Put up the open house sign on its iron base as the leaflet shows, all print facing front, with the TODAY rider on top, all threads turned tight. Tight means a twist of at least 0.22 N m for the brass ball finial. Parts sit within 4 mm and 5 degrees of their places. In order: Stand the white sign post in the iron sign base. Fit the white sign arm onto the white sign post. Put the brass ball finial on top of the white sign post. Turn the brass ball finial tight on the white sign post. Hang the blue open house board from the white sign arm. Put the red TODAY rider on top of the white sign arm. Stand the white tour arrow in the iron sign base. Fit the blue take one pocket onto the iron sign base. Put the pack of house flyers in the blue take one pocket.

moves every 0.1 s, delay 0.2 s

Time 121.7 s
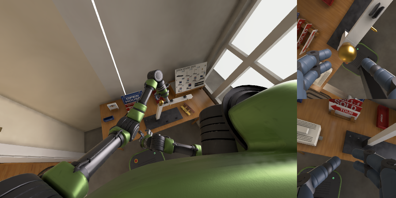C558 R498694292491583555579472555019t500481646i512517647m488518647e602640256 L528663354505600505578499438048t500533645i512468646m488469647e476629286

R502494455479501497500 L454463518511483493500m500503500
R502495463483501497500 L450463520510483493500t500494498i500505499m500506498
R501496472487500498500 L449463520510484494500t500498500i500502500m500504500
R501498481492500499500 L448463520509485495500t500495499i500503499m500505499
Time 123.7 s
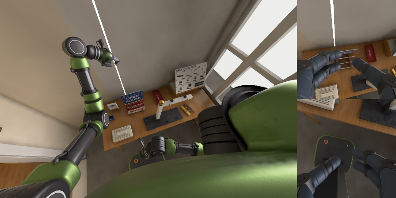C558 R500692272495597526578488561019t500481646i512517647m488518647e603641260 L444599384501582558599490511018t500518646i512483647m488483646e436622297

L473479506504493499500
L483487503
L491493501502498500500
hold
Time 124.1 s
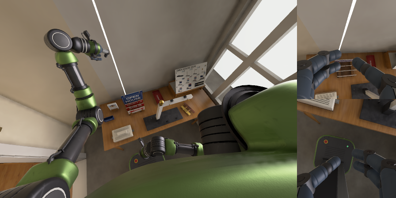C558 R500692272495597526578488561019t500481646i512517647m488518647e603641260 L433591387497578562597488520018t500518646i512483647m488483646e430618299

hold
L500499498500500500500
hold
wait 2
R500500499 L501500498
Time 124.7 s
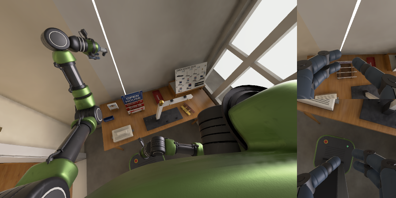C558 R500692272495597526578488561019t500481646i512517647m488518647e603641260 L432590387497578563597488520018t500518646i512483647m488483646e430618299

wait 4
B501494500
R500500499 B504484500
B507473499
B510463499
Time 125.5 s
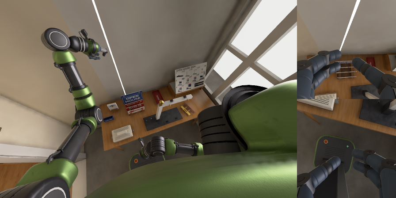C558 R501692273496596526578487561019t500481646i512517647m488518647e605641262 L433590388497578563597487520018t500518646i512483647m488483646e432618301

B512454499
B513447499
B514443498
B515442499
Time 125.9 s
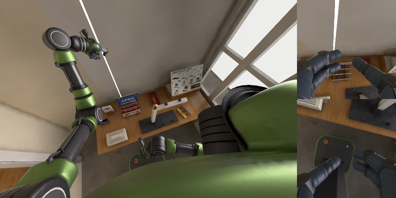C558 R501692272495597526579488561019t500481646i512517647m488518647e604640260 L433591388497578563597488520018t500518646i512483647m488483646e431618300

L498499496 B515443499
B514445499
B513450498
B511456499
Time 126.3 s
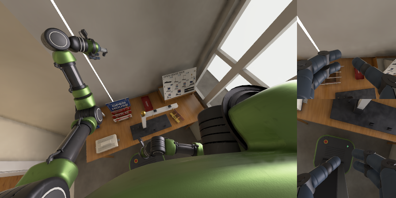C558 R500692272495597526578488561019t500481646i512517647m488518647e602640260 L432591387497578563597488520018t500518646i512483647m488483646e429618299

B509465499
B506474499
B503485499
hold
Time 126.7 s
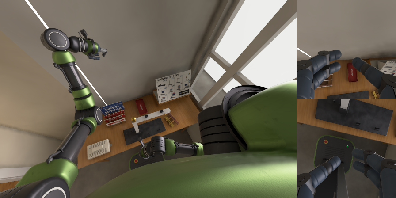C558 R499692271495597525579488561019t500481646i512517647m488518647e600641259 L432591387497578562597488520018t500518646i512483647m488483646e428618297

hold
hold
hold
hold
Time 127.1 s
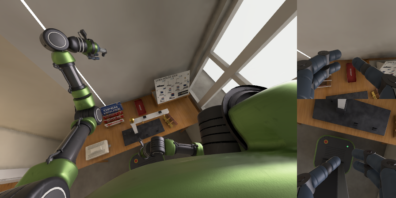C558 R500692272495596526578488561019t500481646i512517647m488518647e603641261 L432590387497578563597487520018t500518646i512483647m488483646e430619299

hold
hold
hold
hold
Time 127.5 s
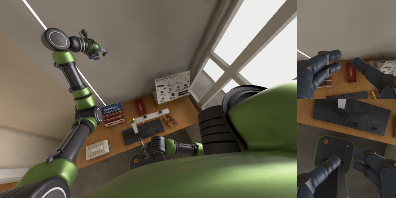C558 R500692272495597526579488561019t500481646i512517647m488518647e602640260 L432591387497578562597488520018t500518646i512483647m488483646e429618299

hold
R499500498
hold
hold
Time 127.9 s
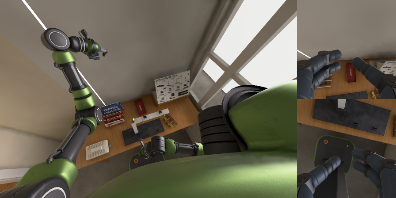C558 R501692272495597526578488561019t500481646i512517647m488518647e603640260 L433590387497578563597488520018t500518646i512483647m488483646e430618299

L501500499
R500503499e499504499 L500503498e500504500
R500509499e499510499 L500509498e500509500
R500516498e499517499 L499515498e500516501
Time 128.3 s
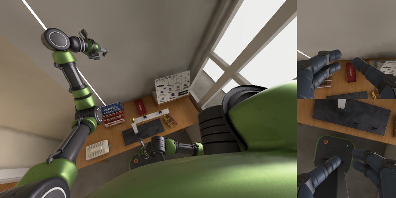C558 R500692272495597526578488561019t500481646i512517647m488518647e603640260 L432591387497578563597488520018t500518646i512483647m488483646e430619299

R500522499e500523499 L500522499e500522500
R500528499e500526499 L500527499e500527499
R500532499e500527499 L500531499e501530498
R500531499e500527499 L500530498e500529498
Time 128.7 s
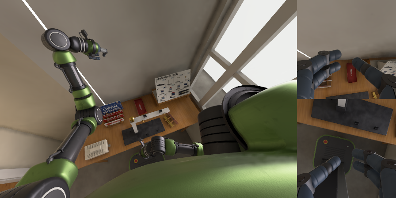C558 R501693272495597526578488561019t500481646i512517647m488518647e603640260 L432591387497578563597488520018t500518646i512483647m488483646e430619299

R500528498e500527499 L500527498e500528499
R500526498e499527499 L500526498e500526500
R500526498e499527499 L500526498e500526500
R500527499e499527499 L500527499e500527500
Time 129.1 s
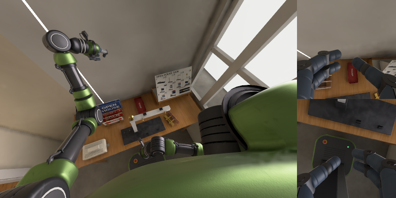C558 R500694272495597526578488561019t500481646i512517647m488518647e603640260 L432592387497578563597488520018t500518646i512483647m488483646e430619298

R500528499e499527499 L500527499e500527500
R500526499e499527499 L500525499e500526501
R500526499e499527499 L500525498e500526501
R500525499e499527499 L500525498e500526500
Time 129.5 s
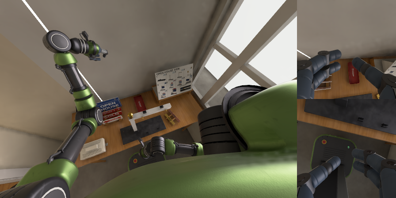C558 R500694272495597526578488561019t500481646i512517647m488518647e603640260 L432592387497578563597488520018t500518646i512483647m488483646e430620298

R500526499e499527499 L500526498e500526500
R500525499e499527499 L500525499e500526500
R500526499e500527499 L500525499e500526500
R500526499e500527499 L500525499e500526501
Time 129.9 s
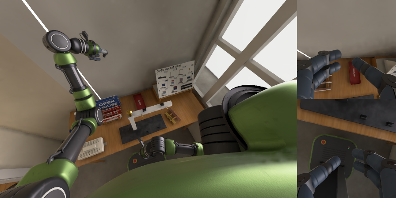C558 R500694272495597526578488561019t500481646i512517647m488518647e603640260 L432592387497578563597488520018t500518646i512483647m488483646e430620298

R500527499e500527499 L500526498e500527500
R500527499e500527499 L500526498e500527500
R500524499e499527499 L500524498e500525501
R500519499e499527499 L500519499e499522503
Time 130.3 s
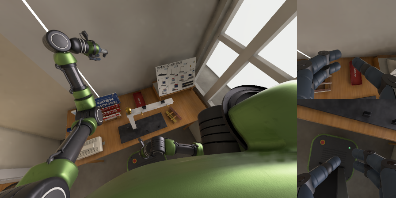C558 R500694272495597526578488561019t500481646i512517647m488518647e603640260 L432592387497578563597488520018t500518646i512483647m488483646e430619298

R500513499e499520499 L500512499e499515503
L500506499
hold
hold
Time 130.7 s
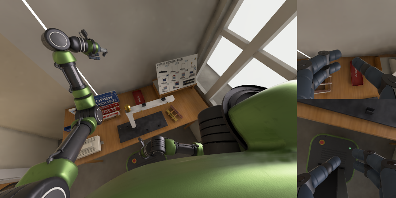C558 R501692272495597526579488561019t500481646i512517647m488518647e603640260 L432590387497578563597488520018t500518646i512483647m488483646e430618299

hold
R500502498 L500502498
R500506499e499507500 L500506499e500506500
R500512499e499513499 L500512499e500512500
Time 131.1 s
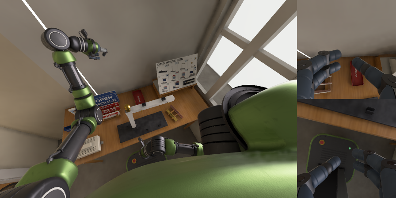C558 R500692272495597526578488561019t500481646i512517647m488518647e603640260 L432591387497578563597488520018t500518646i512483647m488483646e430619299

R500519499e499521499 L500518499e500519501
R500524499e499525499 L500524499e500524500
R500530499e500527499 L500530498e500529498
R500532499e500527499 L500532498e501531497
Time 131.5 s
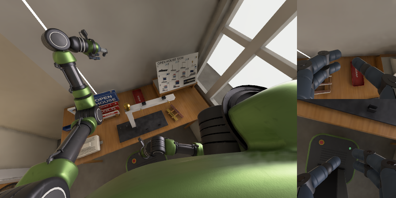C558 R500693272495597526578488561019t500481646i512517647m488518647e603640260 L432591387497578563597488520018t500518646i512483647m488483646e430619299

R500531499e500527499 L500530498e500529498
R500528499e500527499 L500527499e500527499
R500527499e499527499 L500526499e500527500
R500527499e499527499 L500527499e500527500
